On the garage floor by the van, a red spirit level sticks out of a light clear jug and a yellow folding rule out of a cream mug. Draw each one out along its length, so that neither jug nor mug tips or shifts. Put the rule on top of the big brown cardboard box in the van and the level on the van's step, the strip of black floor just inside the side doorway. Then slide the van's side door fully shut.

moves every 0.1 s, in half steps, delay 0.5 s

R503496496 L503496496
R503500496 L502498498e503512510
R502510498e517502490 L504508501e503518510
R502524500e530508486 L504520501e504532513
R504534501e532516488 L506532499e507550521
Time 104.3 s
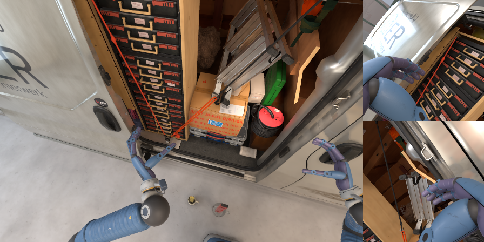C559 R618674311418503556556486582116t515473639i523611642m506611642r489611637e712781252 L471651322536508593592514464116t515527639i523389642m506389642r489389637e387730237

R504544501e525530493 L504542499e510568534
R502550498e523536493 L502548500500500500500e519590557
R500554498e521540495 L502552500e522594559
R502550498500500500500e516542500 L502548498500500500500e515578542
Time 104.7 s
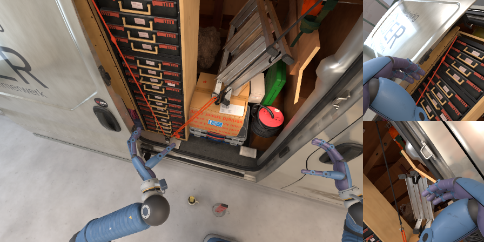C559 R618676311418503557556486582116t515473639i523611642m506611642r489611637e713781251 L471653323536508593592514463116t515527639i523389642m506389642r489389637e387732238

R502546496e512542504 L502546496e511566528
R503544494e511542506 L503542494e509560523
R502542496500500500500e509542507 L502540496e506556517
R502540498e507540511 L502538498e503548510
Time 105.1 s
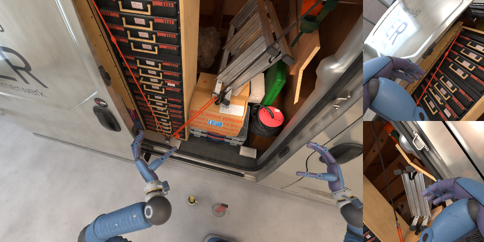C559 R618687312418503557556486582116t515473639i523611642m506611642r489611637e719786249 L472663323536508593592514463116t515527639i523389642m506389642r489388637e389745244

R500538498e507538511 L502538498e503550510
R501542496e509542509 L502540496e506554519
R502542496e509542509 L502540496e506554517
R502542496e506542513 L502540498e503552510
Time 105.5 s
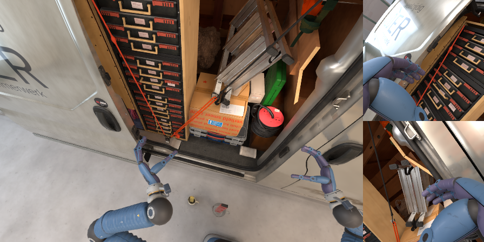C559 R618698313418504557556486582116t515473639i523611642m506611642r489611637e723795249 L472674323536508593592514463116t515527639i523389642m506389642r489388637e391759251

R502540496e506542513 L500540496e503550508
R501540494e506542513 L501540494e504554515
R500538496e507540513 L503540494e503550512
R500538496e509538513 L502538496e503548510
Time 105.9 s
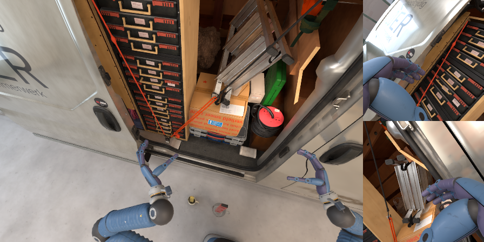C559 R618707313418504557556486582116t515473639i523611642m506611642r489611637e725802250 L472683324536509593592514463116t515527639i523389642m506389642r489388637e392769253

R501536494e509536513 L501536494e501548508
R501534492e509534513 L501532492e500542502
R501522492e508524517 L501522492e495526487
R501510492e509512513 L499510490502500500500e494514485
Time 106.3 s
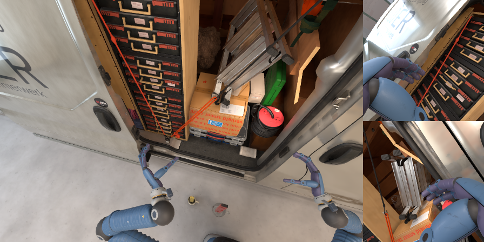C559 R618716313418504557556486582116t515473639i523611642m506611642r489611637e727810253 L472692324536509593592514463116t515527639i523389642m506389642r489388637e392779254

R501498492502500500500e506502505 L499500490
R501492492e504500498 L501492492
hold
hold
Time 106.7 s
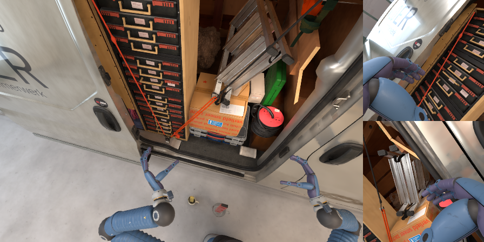C559 R618724312418504557556486582116t515473639i523611642m506611642r489611637e729817256 L472700323536508593592514463116t515527639i523389642m506389642r489388637e392787254

hold
hold
hold
Lr500510501
